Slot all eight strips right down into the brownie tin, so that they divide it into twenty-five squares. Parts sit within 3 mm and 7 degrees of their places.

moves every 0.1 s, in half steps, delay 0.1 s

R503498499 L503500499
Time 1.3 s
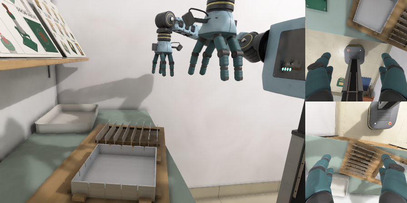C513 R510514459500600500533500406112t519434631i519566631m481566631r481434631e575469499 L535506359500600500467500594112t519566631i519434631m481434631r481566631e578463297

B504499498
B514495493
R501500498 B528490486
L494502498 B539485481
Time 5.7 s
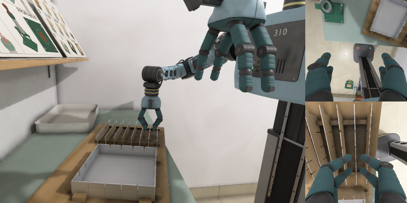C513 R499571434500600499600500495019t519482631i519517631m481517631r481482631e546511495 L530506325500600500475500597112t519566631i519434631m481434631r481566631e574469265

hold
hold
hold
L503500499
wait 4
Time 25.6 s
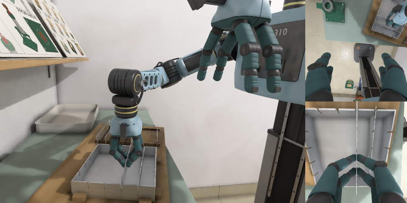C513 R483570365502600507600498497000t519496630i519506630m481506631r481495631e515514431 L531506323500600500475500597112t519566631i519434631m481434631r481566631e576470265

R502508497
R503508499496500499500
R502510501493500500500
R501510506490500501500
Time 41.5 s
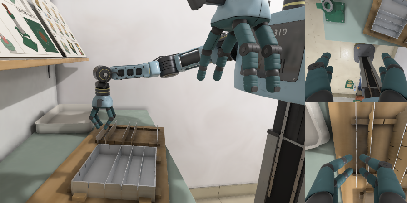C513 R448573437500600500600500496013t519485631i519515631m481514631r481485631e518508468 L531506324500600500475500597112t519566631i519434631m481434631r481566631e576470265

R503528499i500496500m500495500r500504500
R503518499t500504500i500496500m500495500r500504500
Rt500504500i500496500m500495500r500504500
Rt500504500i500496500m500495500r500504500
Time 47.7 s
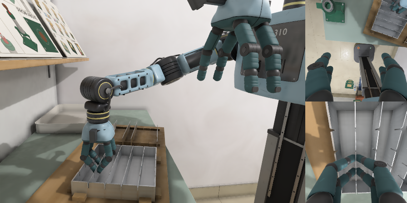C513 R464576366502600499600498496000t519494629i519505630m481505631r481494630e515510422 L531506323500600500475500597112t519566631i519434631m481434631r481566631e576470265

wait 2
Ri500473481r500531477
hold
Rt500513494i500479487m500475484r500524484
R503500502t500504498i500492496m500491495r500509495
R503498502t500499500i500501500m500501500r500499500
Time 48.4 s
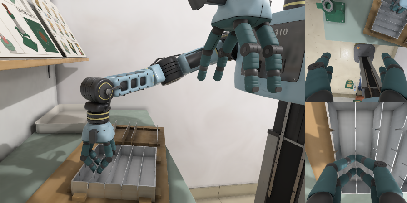C513 R464577366501600499600499496000t519494629i519505630m481505631r481494630e515510422 L531506323500600500475500597112t519566631i519434631m481434631r481566631e576470265

R502492504t500497500i500503500m500503500r500497500
R502484504t500495500i500505500m500505500r500495500
R502464504t500489501i500511500m500512500r500490500
R502448504t500492501i500510501
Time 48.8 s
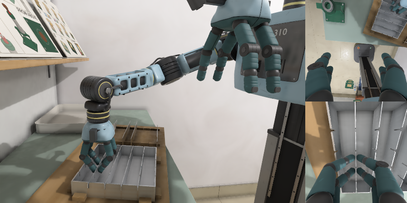C513 R464576366501600499600498496002t519490630i519508630m481508631r481490630e515510423 L531506323500600500475500597112t519566631i519434631m481434631r481566631e576470265

R501448520i500507501m500507500
R499458538
R496474567e493508565
R493486594502500501500e496514582
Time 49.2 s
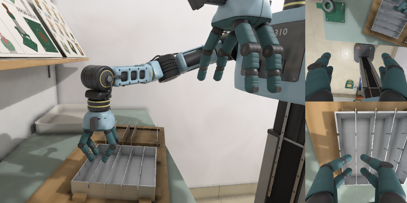C513 R463568369501600499600499496019t519483630i519518631m481518631r481482631e513508427 L531506323500600500475500597112t519566631i519434631m481434631r481566631e576470265

R491494617
R489496632
R489500642
R488498646
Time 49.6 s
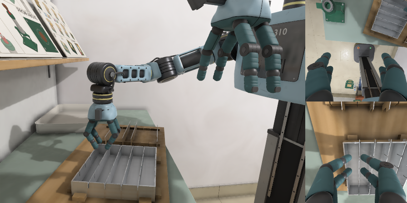C513 R462567383500600499600500496019t519483631i519518631m481518631r481482631e513510442 L531506323500600500475500597112t519566631i519434631m481434631r481566631e576470265

R488500646
R488498646
R490498645502500501500
R488498644
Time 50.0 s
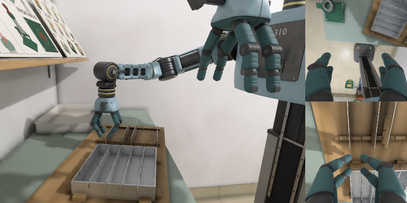C513 R460567408500600499600500496019t519483631i519518631m481518631r481482631e516510459 L531506324500600500475500597112t519566631i519434631m481434631r481566631e576470265

R489498635
R491500621
R492510598
R496522574
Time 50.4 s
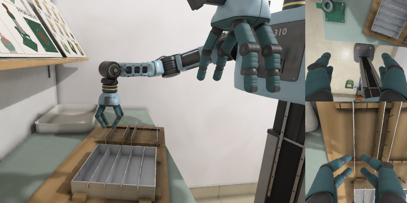C513 R457567429500600499600500496019t519483631i519518631m481518631r481482631e520508472 L531506324500600500475500597112t519566631i519434631m481434631r481566631e576470265

R498526547
R499522523
R501514510
hold
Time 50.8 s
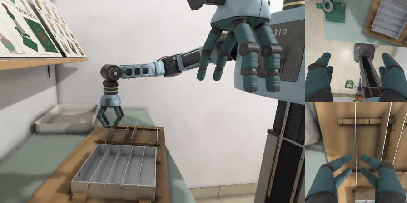C513 R457571436500600499600500496019t519483631i519518631m481518631r481482631e523508475 L531506324500600500475500597112t519566631i519434631m481434631r481566631e576470265

hold
R503500499
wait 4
R502498497
hold
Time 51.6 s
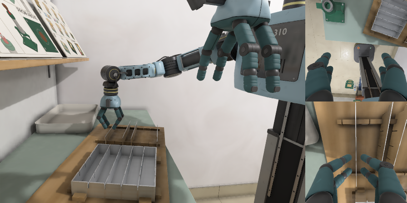C513 R457572436500600500600500496019t519483631i519518631m481518631r481482631e523508475 L531506324500600500475500597112t519566631i519434631m481434631r481566631e576470265

hold
hold
R503498499
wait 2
R503512499t500504500i500495500m500495500r500504500
R502526501
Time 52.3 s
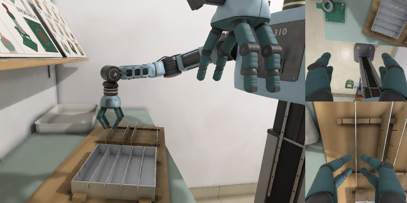C513 R457572436500600500600500496019t519483631i519518631m481518631r481482631e523508475 L531506324500600500475500597112t519566631i519434631m481434631r481566631e576470265

R502532501i500495500
R502528501t500504500i500495500m500495500r500504500
R503518499i500495500m500495500r500504500
Rt500504500i500495500m500495500r500504500
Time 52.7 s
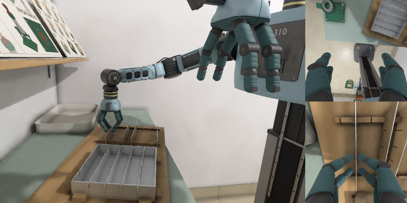C513 R457576436500600500600500496009t519487631i519512631m481513631r481486631e523510474 L531506324500600500475500597112t519566631i519434631m481434631r481566631e576470265

Rt500504500i500495500m500495500r500504500
Ri500495500m500495500r500504500
Rt500504500m500496500r500504500
Rt500499500i500500499m500497500r500504500
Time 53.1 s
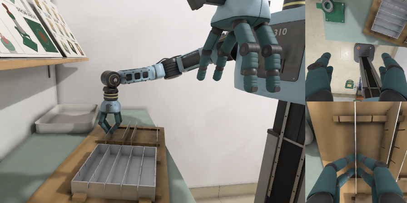C513 R457577436500600500600500496000t519491631i519507631m481508631r481490631e523510474 L531506324500600500475500597112t519566631i519434631m481434631r481566631e576470265

Rt500503499i500493497m500494497r500505498
R502498501t500511494i500480489m500481489r500517491
R502488501t500519489i500470481m500471480r500528482
R503472499t500521488i500469478m500469478r500530479
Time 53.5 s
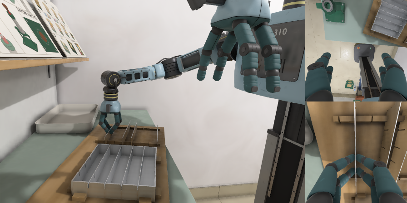C513 R457577436500600500600500496000t519492630i519505631m481505631r481493631e523510474 L531506324500600500475500597112t519566631i519434631m481434631r481566631e576470265

R503450499
R504432498500498500500
R508428488500490500500
R516436477502480501500
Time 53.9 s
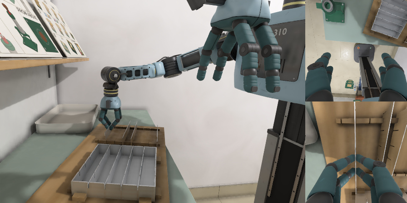C513 R457571436500600500600500496000t519493630i519504630m481504630r481493630e523508475 L531506324500600500475500597112t519566631i519434631m481434631r481566631e576470265

R523456458502464501500
R532474442502450501500
R539488427502438501500
R546494417503428502500
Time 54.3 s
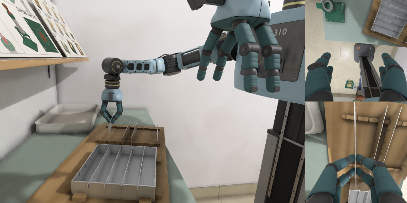C513 R459563431499600500599501511000t519493630i519504630m481504630r481493630e522506476 L531506324500600500475500597112t519566631i519434631m481434631r481566631e576470265

R547496411503422502500
R550498408503420502500
R552498408503420502500
R552498408503420502500
